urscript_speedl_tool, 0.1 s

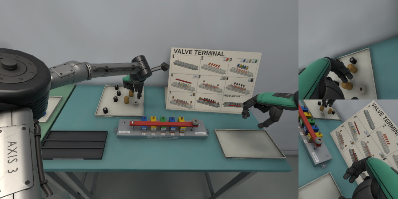R 380 374 316, 0 100 0, -51 0 86, 36, tips 15 21 124, 23 72 126, 6 72 125, -10 40 66, -21 39 60. L -42 443 518, 1 100 -1, 42 -1 -91, 38, tips 15 -20 124, 23 -74 125, 6 -73 125, -10 -40 66, -21 -40 59. Base. Camera 535, 3 68 73, 100 -4 0

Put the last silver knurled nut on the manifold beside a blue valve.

speedl(in_tool([0.000, 0.000, 0.000, 0.00, 0.00, 0.00]), a=5) # right
rq_move(160) # right
set_thumb([0.000, 0.000, 0.000]) # right
set_index([0.000, 0.000, 0.000]) # right
set_middle([0.000, 0.000, 0.000]) # right
set_ring([0.000, 0.000, 0.000]) # right
set_little([0.000, 0.000, 0.000]) # right
speedl(in_tool([-0.006, -0.013, 0.002, 0.00, 0.00, -0.16]), a=5) # left
rq_move(154) # left
set_thumb([0.000, 0.000, 0.000]) # left
set_index([0.000, 0.000, 0.000]) # left
set_middle([0.000, 0.000, 0.000]) # left
set_ring([0.000, 0.000, 0.000]) # left
set_little([0.000, 0.000, 0.000]) # left
set_base([0.000, 0.000, 0.00])
